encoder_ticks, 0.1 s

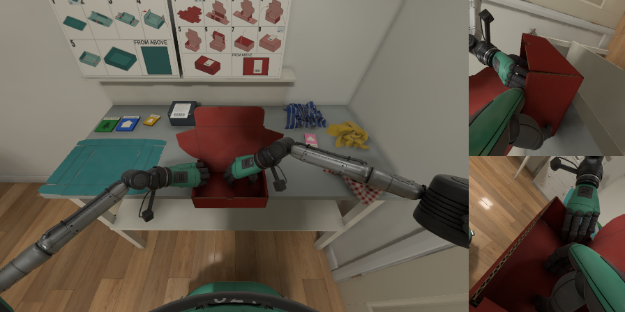R joints 57 36 -78 89 85 -47 -53, 456 -25 818, 15 2 -99, -3 100 1, 48, tips 14 18 124, 20 80 125, 4 81 125, -12 82 122, -28 84 109. L joints 12 45 -32 105 73 -37 -88, 471 133 826, 63 -9 -77, 5 100 -8, 4, tips 11 -44 122, 21 -63 124, 4 -63 125, -12 -64 121, -28 -64 110. Torso joints 309. Base. Head 0 45. Camera 103 0 1363, 66 0 -75, 0 -100 0
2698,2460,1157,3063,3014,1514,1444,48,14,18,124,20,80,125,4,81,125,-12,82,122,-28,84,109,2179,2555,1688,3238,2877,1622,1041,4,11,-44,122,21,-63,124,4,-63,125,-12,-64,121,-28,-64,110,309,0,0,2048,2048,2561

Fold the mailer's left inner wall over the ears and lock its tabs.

2695,2455,1154,3048,3017,1511,1434,53,16,13,125,21,81,125,4,81,125,-12,82,122,-27,85,109,2181,2544,1678,3208,2894,1625,1007,0,18,-62,114,21,-59,122,4,-55,122,-12,-62,120,-28,-63,109,308,0,0,2048,2048,2561
